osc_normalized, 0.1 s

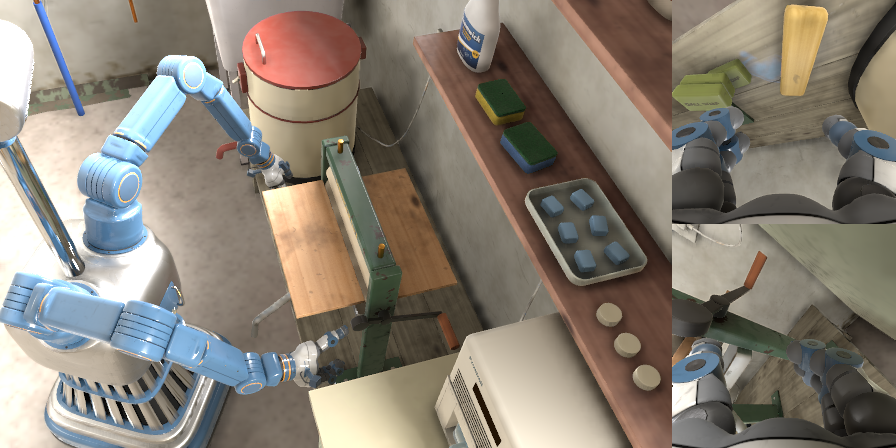R 659 -41 765, 80 52 -30, 6 -57 -82, 66, tips 0 -72 116, 6 12 112, -16 21 117. L 335 576 579, 46 10 -88, -21 98 0, 73, tips 0 49 116, 15 -47 118, -16 -47 117. Camera 784 -669 2163, -13 58 -80, 97 26 3

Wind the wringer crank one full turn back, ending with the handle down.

[-0.006, -0.005, 0.094, -0.007, 0.012, 0.001, -0.16, 0.000, 0.000, 0.000, 0.000, 0.000, 0.000, 0.000, 0.000, 0.000, 0.000, 0.000, 0.000, 0.000, 0.000, 0.000, -0.29, 0.000, 0.000, 0.000, 0.000, 0.000, 0.000, 0.000, 0.000, 0.000]
